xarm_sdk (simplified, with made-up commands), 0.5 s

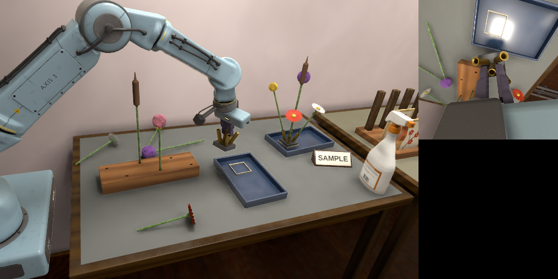R 693 114 174, 18 13 -97, 47 -88 -3, 12. Base. Camera 330 -659 628, 32 80 -50, 94 -33 7
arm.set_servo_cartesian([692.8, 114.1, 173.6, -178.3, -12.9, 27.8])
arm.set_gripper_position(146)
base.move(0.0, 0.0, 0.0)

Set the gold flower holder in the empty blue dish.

arm.set_servo_cartesian([748.2, 131.6, 113.8, -180.5, -20.3, 9.6])
arm.set_gripper_position(0)
base.move(0.0, -0.2, 0.0)
